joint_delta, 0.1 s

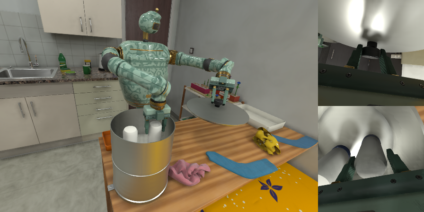R joints 94 17 -108 53 -106 94 -167, 583 -172 1167, -1 -1 -100, 11 99 -1, 70. L joints 88 31 -79 69 110 -59 2, 660 113 1307, 50 -55 -67, 75 67 2, 39. Torso joints 539. Base. Camera 1084 -448 1554, -79 45 -42, 46 88 8

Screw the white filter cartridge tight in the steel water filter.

R500503501506499497504500 L500501500502500501501490
